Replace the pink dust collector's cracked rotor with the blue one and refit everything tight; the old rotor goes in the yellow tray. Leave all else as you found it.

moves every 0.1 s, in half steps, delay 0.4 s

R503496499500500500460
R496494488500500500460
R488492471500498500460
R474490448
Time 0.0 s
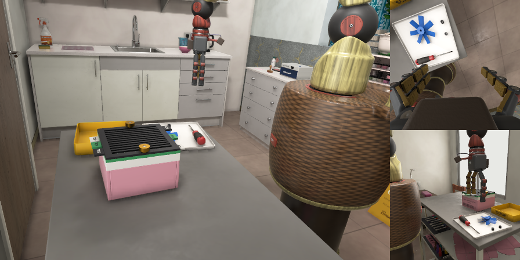C522 R506557533500600500497500600132e564407498

R461488426500496500460
R455484415500496500460
R452484411499496502460
R450484410499496502460
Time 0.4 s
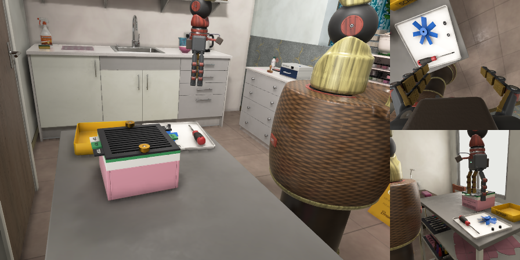C522 R504556529501600500496500600127e564407497

R451484409497496501460
R451482409497494501460
R451484409497494501460
R453484409497496501464
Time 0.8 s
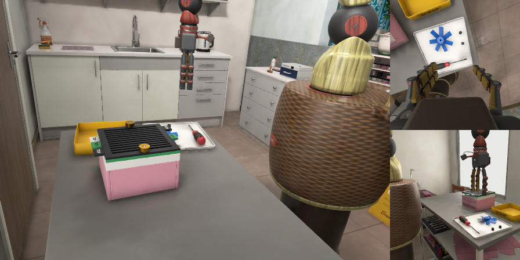C522 R494553510500600501494499600093e561406488

R450484410499496502500
R450484410499496502500
R450482410497496501500
R451484413497496501500
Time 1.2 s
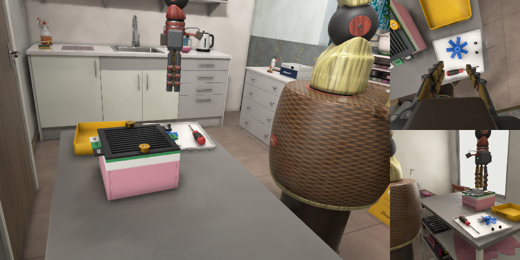C522 R483551490501600501490499599056e557407479

R454484416497496501500
R462486428498496499500
R472488447
R485492472499498502500
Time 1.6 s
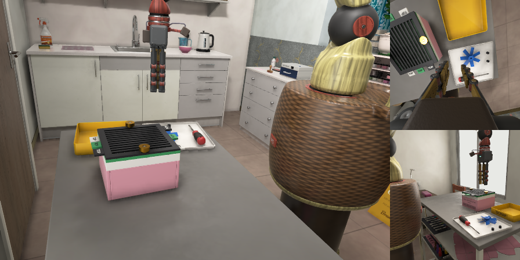C522 R472547470500600501487499599034e552408470

R494494493
hold
R503498503
hold
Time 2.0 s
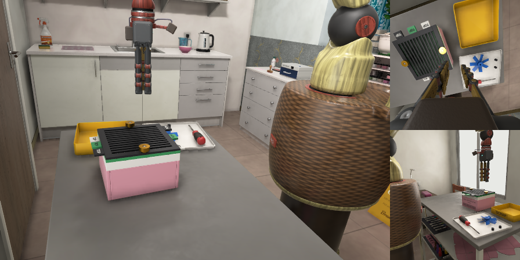C522 R464546456501600501485499599034e548411463

hold
R502496501
R503494503
R505494504
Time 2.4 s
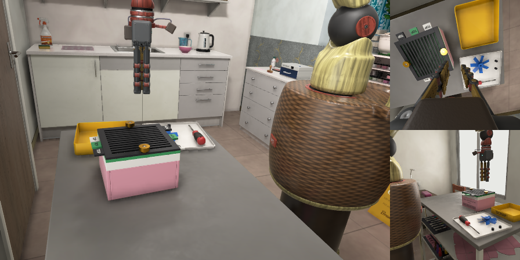C522 R464545455500600501485499599034e548411462

hold
hold
hold
R496504494498544499500
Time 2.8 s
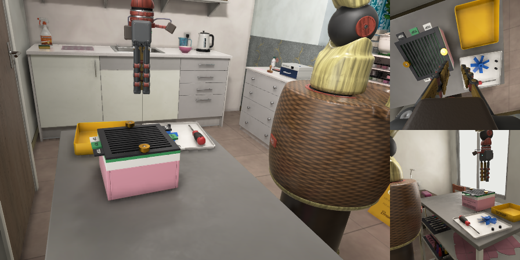C522 R464545455500600501484499599034e548411462

R493510486498588499500
R490516483500604500500
R490516483500608500500
R490514483500610500500
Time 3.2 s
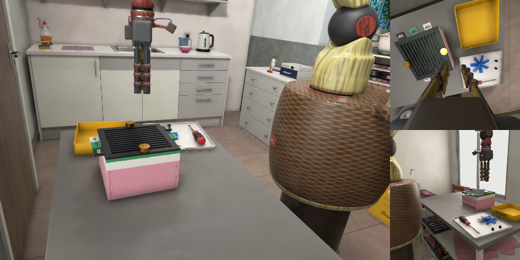C522 R464545455500600500488500599034e548411462

R491516481500608500500
R491518481500608500500
R490518483499608502500
R491520485499610502500
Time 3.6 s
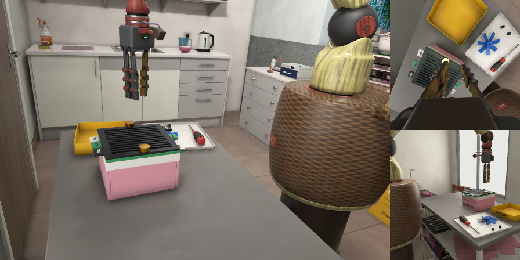C522 R461549451500600500562500578034e545414460

R494518489500610500500
R495518491500608500500
R497516492499608502500
R500516496499610502500
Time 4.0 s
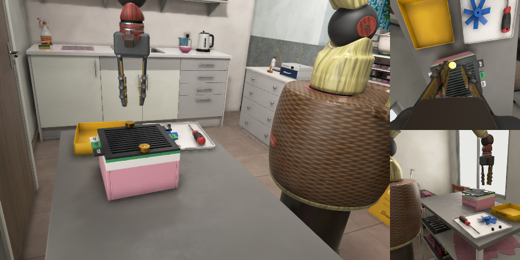C522 R459554447500600500600500508034e541418458

R503514499500602500500
R502508501500562500500
R502500501499522502500
hold
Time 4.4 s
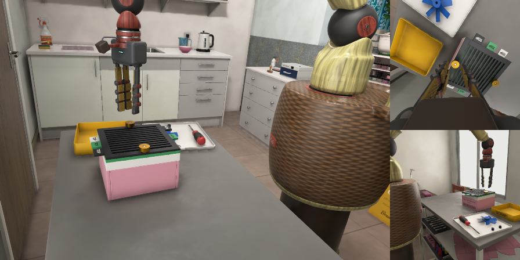C522 R457559444500600500574500433034e538421456

R503496503
R503498503
hold
hold
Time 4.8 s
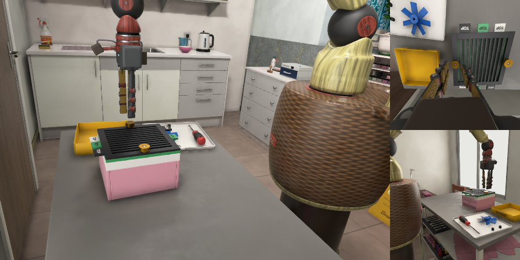C522 R457560444500600500543500410034e537423456

R503496503
hold
hold
hold
R504514502500512500500
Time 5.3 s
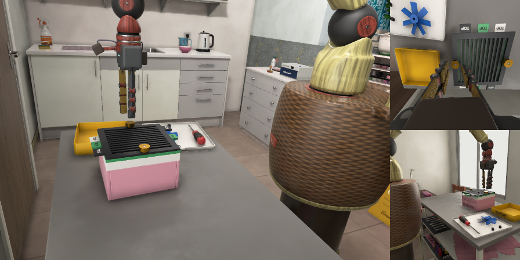C522 R457561444500600500543500410034e537423456

R504530502500522500500
R504536502500518500500
R501528503
R504514502
hold
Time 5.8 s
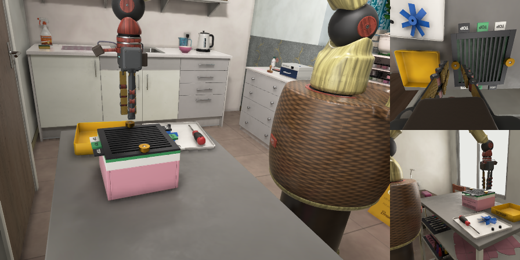C522 R458563444500600500538500407034e537423456

hold
R503496503500500500484
R501498503
hold
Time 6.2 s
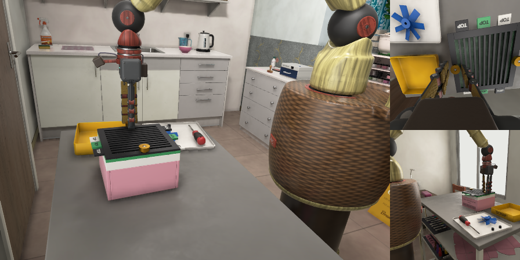C522 R457569444500600500532500405034e534427456

hold
hold
hold
hold
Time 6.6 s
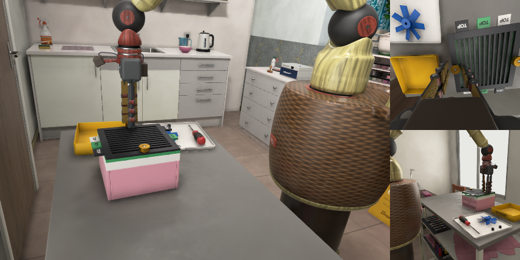C522 R458569444500600500532500405034e534427456

hold
hold
hold
R503496503500500500490
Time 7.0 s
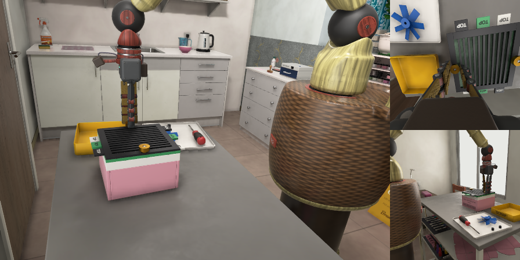C522 R458569444500600500532500405026e534427455

hold
hold
hold
hold
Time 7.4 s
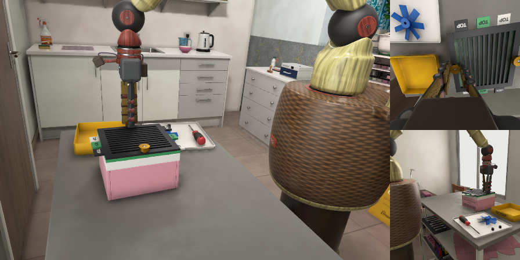C522 R458569444500600500532500405025e534427456

hold
R502496505500488500500
R502498505500470500500
R502498505500434500500
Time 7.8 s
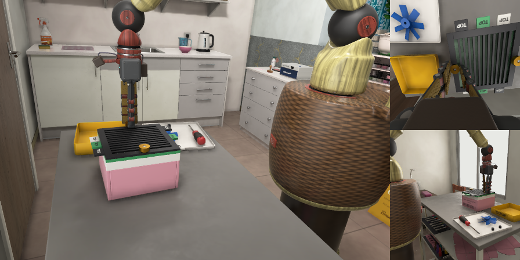C522 R458569444500600500532500405024e534427456

R502498505500410500500
R503498503500434500500
hold
hold
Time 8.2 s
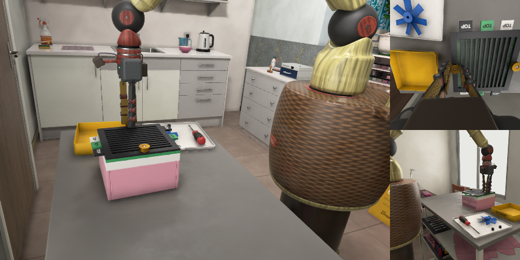C522 R457569444500600500547500412024e534427456

hold
R503498503500450500509
R503496503500402500500
R503496503499386502500
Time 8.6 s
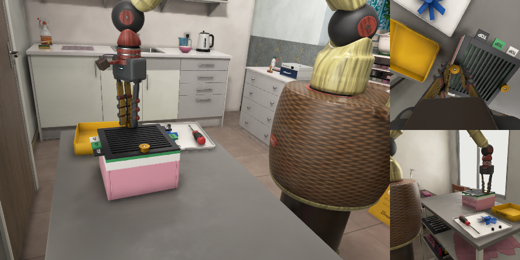C522 R457569444500600500576500436024e534427456

R503496503499386502500
R503494503500386500500
R503494503502388501500
R503494503500390500500
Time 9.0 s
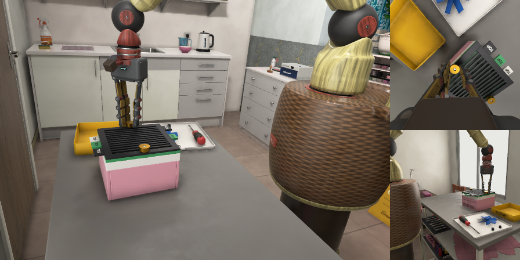C522 R457569444500600500597500477025e534427456

R503496503500392500500
R504496502500392500500
R504494502500392500500
R504494502500392500500
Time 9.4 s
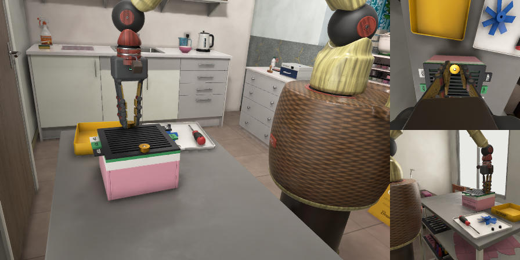C522 R457569444500600500582500558025e534427456

R506494502500390500500
R506494502500390500500
R506496502500392500500
R506496502500392500500
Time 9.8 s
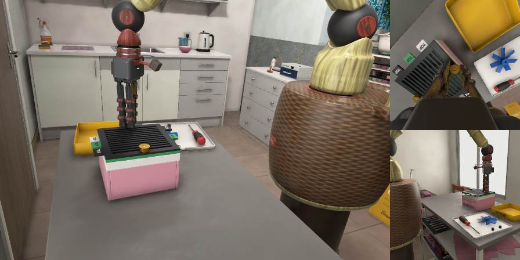C522 R457569444500600500515500599025e534427456

R506496502500390500500
R506496502500390500500
R506496502502392501500
R506496502502392501500
